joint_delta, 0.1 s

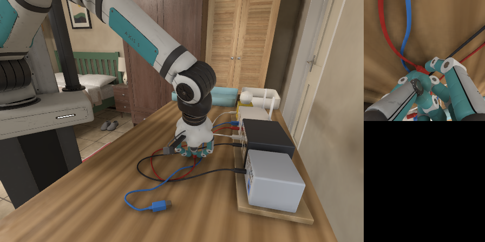R joints -37 44 85 27 59 -119, 477 434 860, -29 26 -92, -71 58 39, 25, tips 0 32 89, 15 -5 146, -3 -12 124, 9 -14 107, -15 -5 147. Torso joints 620. Base. Camera 833 140 1162, -75 52 -40, 57 82 1

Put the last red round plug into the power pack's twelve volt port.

R501493512501496497507t500496511i500500500m490494484r504497486l500500500 B500500500
